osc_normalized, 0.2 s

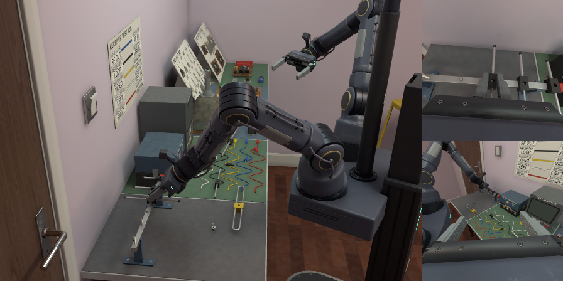R 384 -280 358, 24 93 -28, 97 -23 7, 110. L 523 416 109, 65 31 -70, 43 -90 0, 17. Base. Camera -322 1420 958, 47 -76 -45, -85 -53 1

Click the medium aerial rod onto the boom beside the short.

[0.000, 0.000, 0.000, 0.000, 0.000, 0.000, -1.00, 0.000, 0.002, 0.024, 0.000, 0.000, 0.000, 1.00, 0.000, 0.000, 0.000]
